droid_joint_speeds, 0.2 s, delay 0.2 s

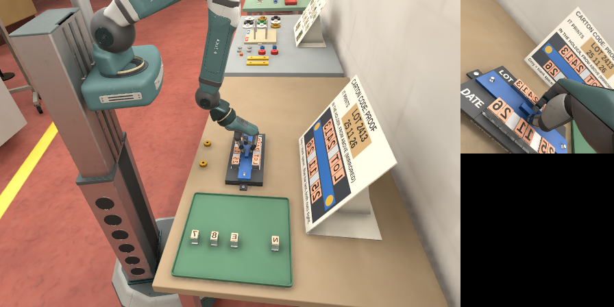R joints 15 56 140 -54 -3, 408 -77 45, 0 -3 -100, 98 -21 1, 1, tips 15 35 124, 16 57 125, 7 45 63. Torso joints 842. Base. Camera 296 -849 671, 5 77 -63, 99 -11 -5

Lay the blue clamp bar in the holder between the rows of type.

[0.01, 0.00, 0.00, 0.00, 0.00, 0.94, -0.002, -0.022, 0.003, -0.005, 0.022, 0.003, 0.000, 0.000, 0.000, 0.000, 0.000, 0.000, 0.00]
